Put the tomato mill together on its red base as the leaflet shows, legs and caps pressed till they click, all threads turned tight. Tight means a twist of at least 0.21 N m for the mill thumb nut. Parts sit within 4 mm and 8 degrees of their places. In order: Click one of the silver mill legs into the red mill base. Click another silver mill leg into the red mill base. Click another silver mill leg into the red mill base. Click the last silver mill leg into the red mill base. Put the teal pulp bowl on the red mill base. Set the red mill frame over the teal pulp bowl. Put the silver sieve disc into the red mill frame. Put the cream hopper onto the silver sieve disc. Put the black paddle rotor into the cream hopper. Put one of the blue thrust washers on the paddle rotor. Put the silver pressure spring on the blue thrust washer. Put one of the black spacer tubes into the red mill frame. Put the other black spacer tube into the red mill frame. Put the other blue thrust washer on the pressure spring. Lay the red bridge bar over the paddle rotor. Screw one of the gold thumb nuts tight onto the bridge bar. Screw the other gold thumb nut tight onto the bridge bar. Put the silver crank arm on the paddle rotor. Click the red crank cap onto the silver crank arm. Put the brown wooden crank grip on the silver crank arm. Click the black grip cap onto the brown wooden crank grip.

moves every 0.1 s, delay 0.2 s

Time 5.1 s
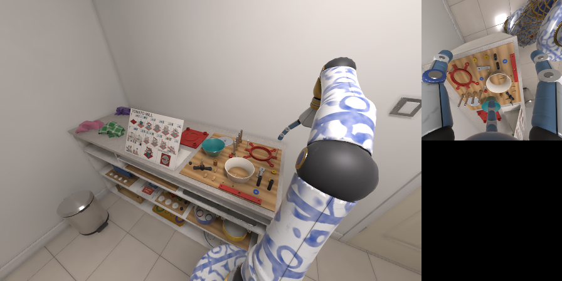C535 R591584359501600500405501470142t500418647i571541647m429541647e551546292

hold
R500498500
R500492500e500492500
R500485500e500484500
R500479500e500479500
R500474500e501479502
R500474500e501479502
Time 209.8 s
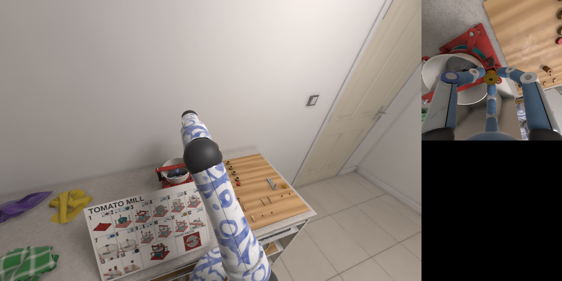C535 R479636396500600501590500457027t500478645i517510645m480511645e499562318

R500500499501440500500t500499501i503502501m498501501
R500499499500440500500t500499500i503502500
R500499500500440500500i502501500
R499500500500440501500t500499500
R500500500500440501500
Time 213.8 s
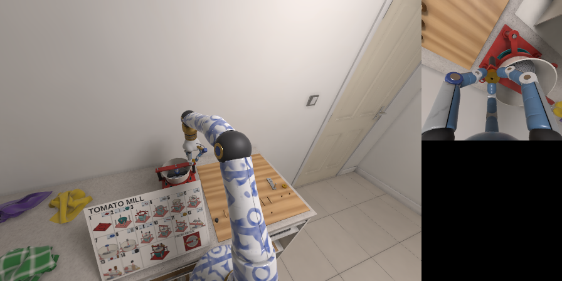C535 R479637396500600500401501487021t500482646i517509645m484509645e516561324

R500500500500560500500
R500500500499560500500
R500500500499560500500
R500500501499560500500
R500500501500560500500
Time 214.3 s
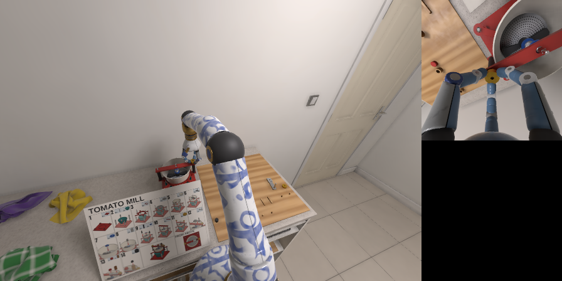C535 R479637396500600500443500582021t500482646i517509645m484509645e511561322

R500500501500559500500
R501500501499559500500
R501500501499560500500t500516492m518491490
R501501501499560499500
R501501501500560499500
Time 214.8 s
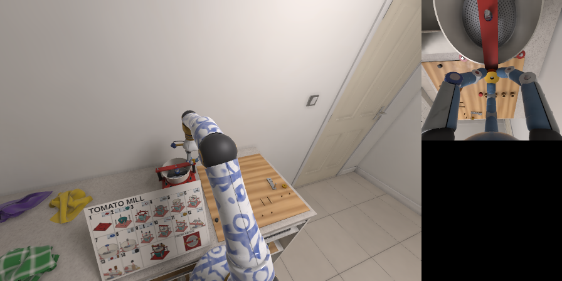C535 R479637396500600500547500588020t500481646i516509645m484508645e506561320

R501501501500560499500
R501501501500560500500
R502501501499560500500
R502501501499560499500
R502501502499560499500
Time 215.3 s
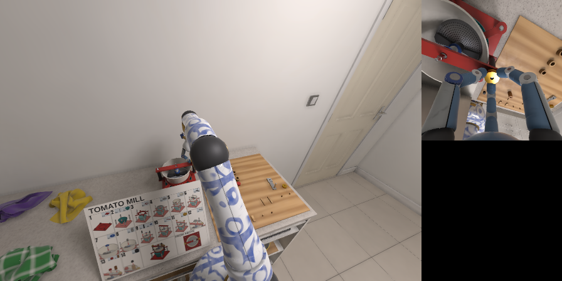C535 R478637396500600501600500498020t500481646i516509645m484508645e501562318

R502501501499560499500i481489489
R502501501499560499500
R502501501499556499500
R503501501500536500500
hold
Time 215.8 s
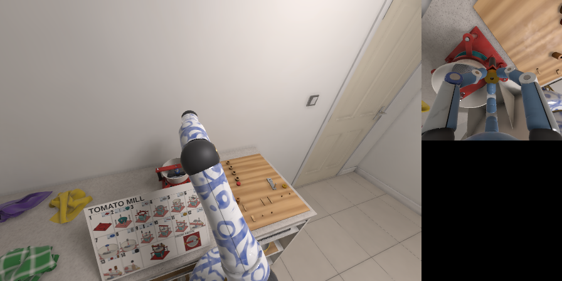C535 R478636396500600500545500411020t500482646i516509645m484509646e495564317

R502501500500502499500
hold
hold
R502501501500498500500t500512494i486491492m515493492
R502501501500496500500t500504498i495497498m505497498
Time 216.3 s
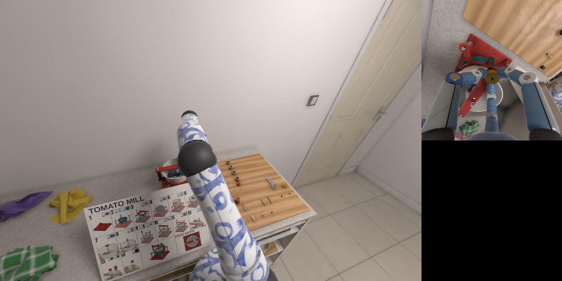C535 R478636396500600501534501406021t500482645i516509645m483509646e495564317

R502501500500491500500t500499500i501500500m499500500
R502501500500485500500t500499500i501500500
R502501500500475500500t500498500i502500500m500501500
R501501500500464500500t500498500i502501500m500502500
R501500500501452500500t500497500i503501500m499503500
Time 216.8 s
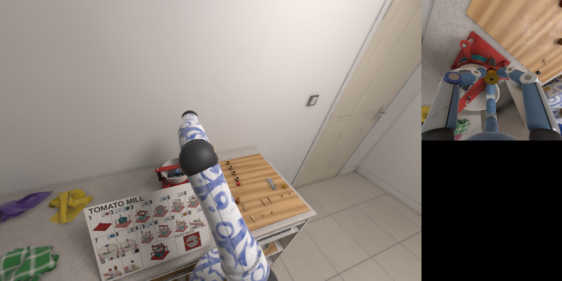C535 R479637396500600501554500416025t500480646i517510645m480509646e496563317

R500499500501444500500m499502499
R500499499501441500500
R500500500500441500500t500499500i501501500m499501500
R500500500500440501500t500498501i502501501
R499499500500440501500i502501501m499501501
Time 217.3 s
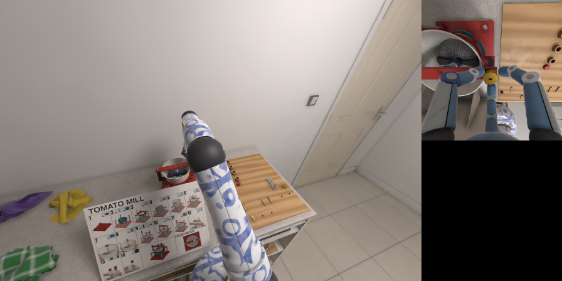C535 R479637396501600501600499499031t500477646i520511645m479512646e501562319

R500499499501440500500i502501501
R500499500501440500500t500499500
R500499500500440501500
R500500500500440501500
R500500500501441500500
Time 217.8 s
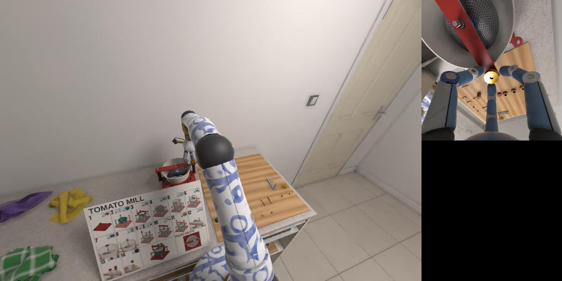C535 R479637396501600500546499589034t500474647i522512646m478512646e506561320

R500499500501441500500
R499499500500440500500
R500499500500440500500
R500500500500440500500
R500500499501440500500
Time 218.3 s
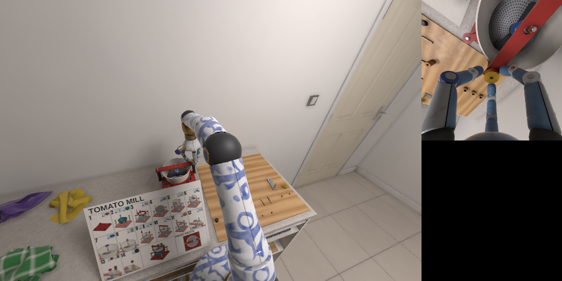C535 R479637396501600501442500581035t500474647i522512646m478513646e511561322

R500500500501440500500
R500499500500440500500
R500499500500440500500
R500500500500440500500
R500499499501441500500
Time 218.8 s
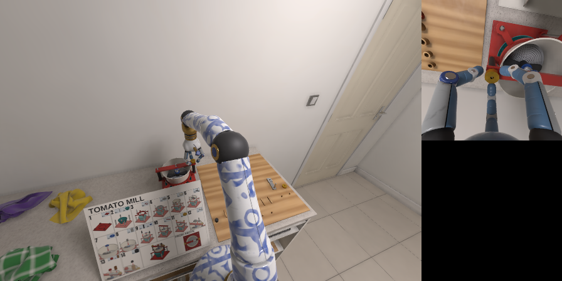C535 R479637396501600501401501485035t500474647i522512646m478513646e516561324

R500499500501441500500
R500499500500440500500
R500500500500440500500
R500500500500440500500
R500499499501445500500
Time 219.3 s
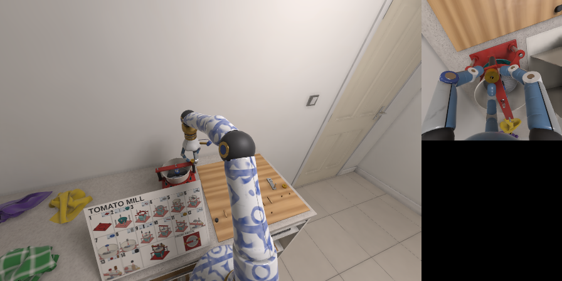C535 R479637396501600500468501405035t500474647i522512646m478513646e521563327

R500499500501465501500
R500500500500487501500
R500500500500498500500
hold
Rt500503500i498499500m502499500
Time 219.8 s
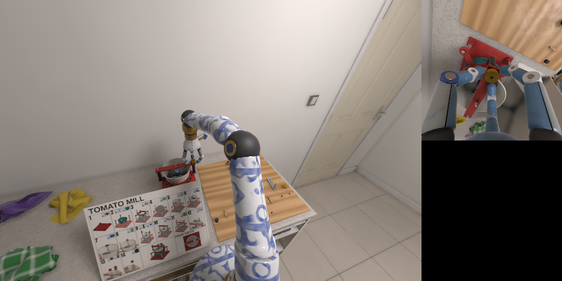C535 R479637396500600501521501402035t500474647i522512646m478513646e524564328

R500500500500502500500t500505500i496498500m504498500
R500500500500504500500t500505500i496498500m504498500
R500500500500508500500t500502500i498499500m502499500
R500500500500513500500t500508497i490494496m510494496
R500500500499524500500t500516493i480489489m520489489
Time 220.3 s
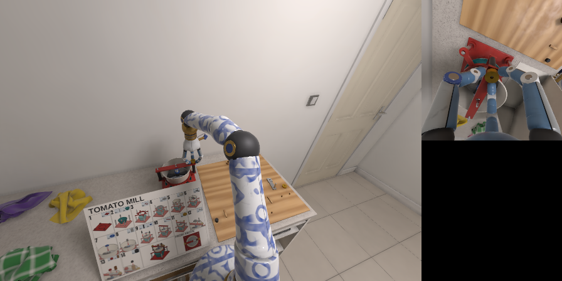C535 R479637396501600501515501401026t500479647i519511647m482511647e523563328

R500500500499536500500m518490490
R500500500500548500500t500512494i483492491m516490491
R500500500500555500500t500512494i482492491
R500500500499559500500i481492490m516489490
R500500500499560500500
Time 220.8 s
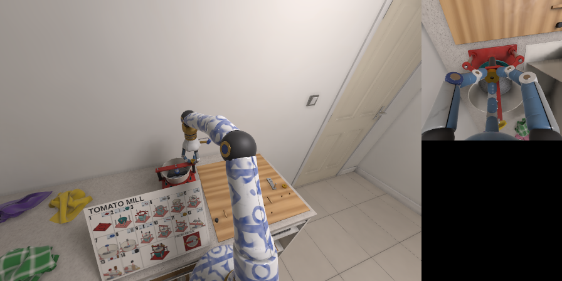C535 R479637396500600501447501415021t500482646i517508646m484510646e520562326

R500500500499560500500
R500500500500560500500i482493491m515490491
R500500500500560500500
R500500500499560500500
R500500501499560500500
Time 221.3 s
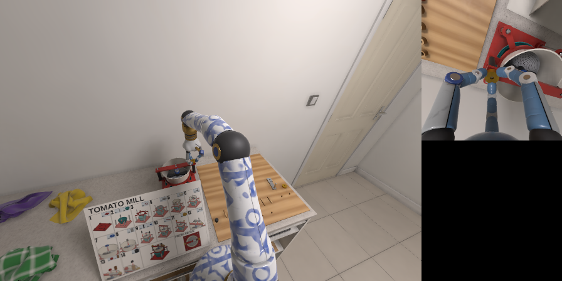C535 R479637396500600501400500509021t500482646i517509646m484510646e515561324

R500501501499560500500
R500501501499560500500
R500501501499559500500
R501501501500560500500
R501501501500560499500
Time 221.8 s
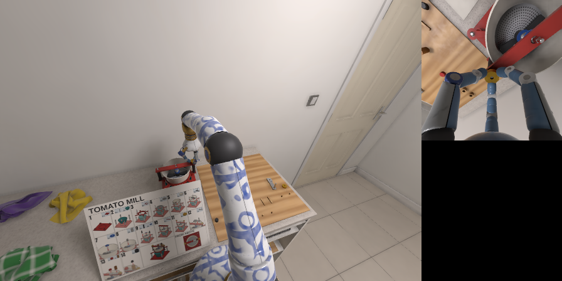C535 R479637396500600500462500593021t500482646i517509646m484509645e510561322

R501501501499560499500
R501501501499560500500t500513494i481493490m516489491
R501501500500560500500
R501501500500560500500
R501501501499560500500
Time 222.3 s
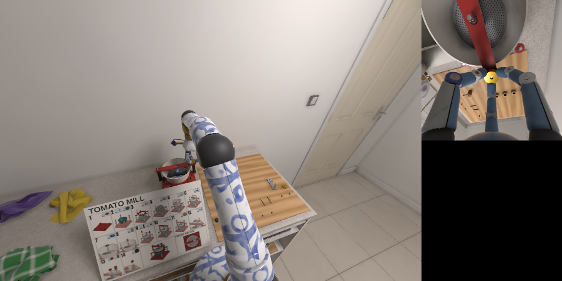C535 R478637396500600501566499575021t500482646i516509646m484509645e505561320

R501501501499560500500
R501502500499560499500
R501502500499560499500
R501502500499560499500
R501502500499560499500i483493492m517491491
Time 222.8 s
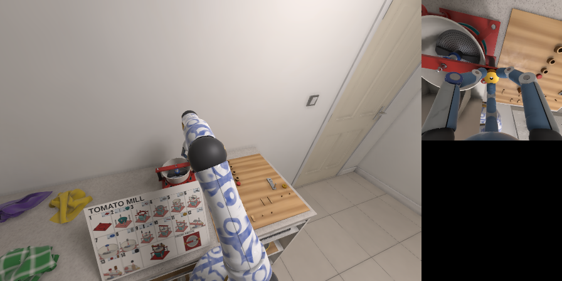C535 R478636396500600500597500476021t500482646i515509645m483508646e500562318

R501502500499560499500
R501502500500556499500
R501502500500535500500
R501502500500514500500
Rt500512495i485493492m517491491
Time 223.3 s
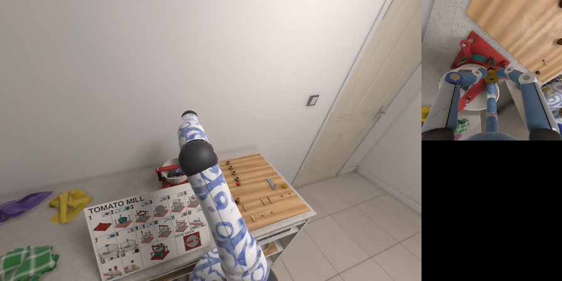C535 R479636396500600501536501407021t500482646i515509646m483509646e495564317

hold
R500500500500500500500
hold
hold
hold
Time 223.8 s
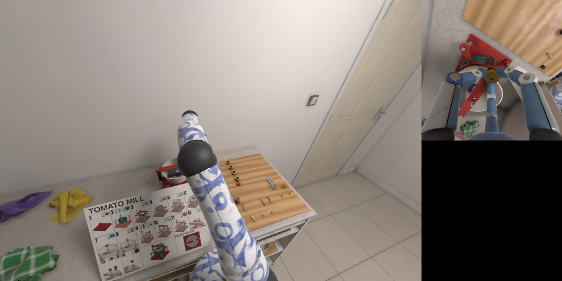C535 R478636396500600501533501406021t500482646i516509646m483509646e495564316

R501501500500498500500t500509496i487494494m514493493
R501502501500495500500t500504498i494498497m506497497
R501502501500491499500t500499500i501500500m500501500
R501502500500486499500t500499500i501500500m500501500
R501502500500475500500t500498500i502500500m500501500
R500501500500464500500t500498500i502501500m499501500
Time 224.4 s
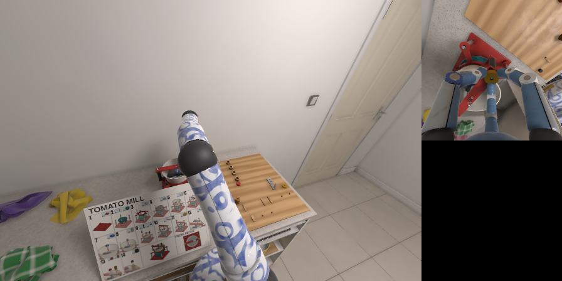C535 R479637396501600501545501411024t500480646i516510646m481510646e495564317

R500499500500453500500t500496500i504502500m498502500
R500499500500444501500m498503500
R500499500501440501500m499502500
R500499499501440501500t500499500i502501500
R500499499501441500500t500499500
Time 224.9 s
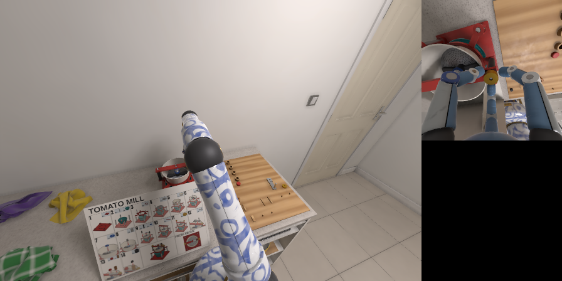C535 R478637396500600500597500478032t500476646i520512646m478512646e500562318

R500499500501440500500i502501501m499501500
R500499500501440500500t500499500
R500499500500440500500
R500500500500440500500
R500500500500440501500
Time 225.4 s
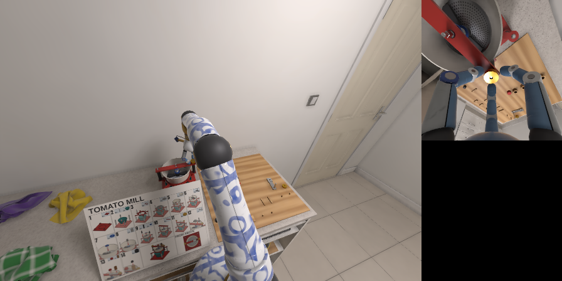C535 R479637396501600501564499576035t500475646i522513647m478513646e505561320

R500499500500441501500
R500499500501441500500
R499500500501440500500
R500499499500440500500
R501499500500440500500
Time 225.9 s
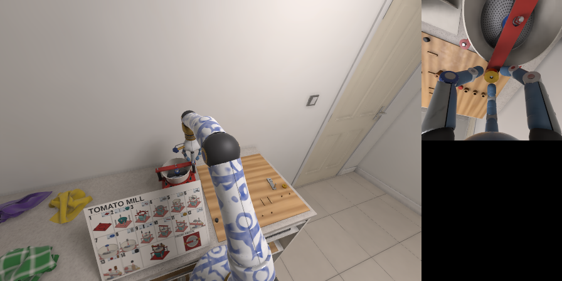C535 R478637396500600501461499592035t500474646i522513647m477513646e510561322

R500499500500440500500
R499500500501440500500
R499500500501440500500
R500499500500441500500
R501499500500441500500
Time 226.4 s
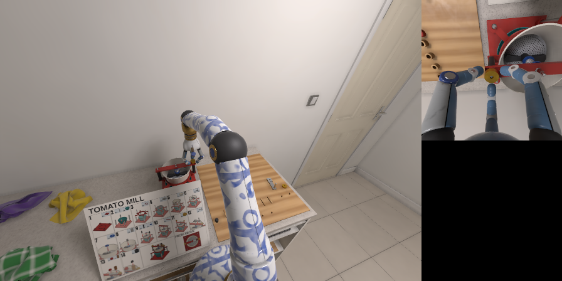C535 R478637396501600501400501507035t500474646i522513647m477513646e515561324

R500499500500440500500
R500499499501440500500
R500499499501440500500
R500500500500440500500
R500500500500440500500
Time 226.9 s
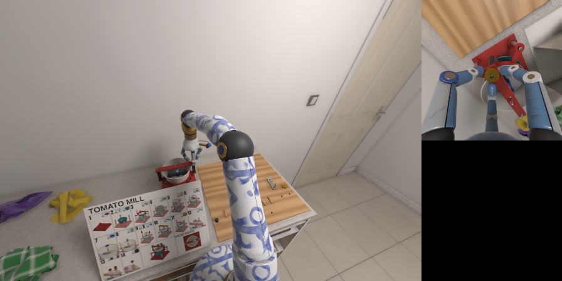C535 R479636396501600501448501414035t500474646i522513647m477513646e520562326

R500500500501445500500
R500499500501465500500
R500499500500487500500
hold
hold
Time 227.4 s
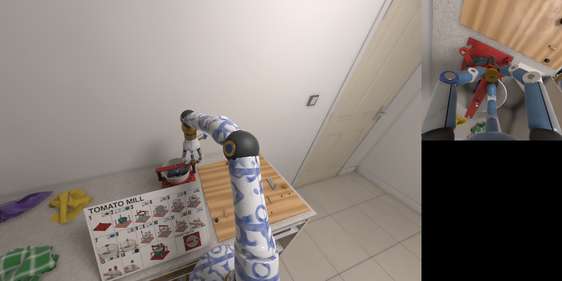C535 R479636396501600501521501402035t500474646i522513647m477513646e523564328

R500501500500502501500t500502500i498498500m502499500
R500501500500504501500t500504500i496497500m504498500
R500501500500508500500i496497500
R500500500500513500500t500504500i495498500m504498500
R500500500500524500500t500504500i496498500m504498500
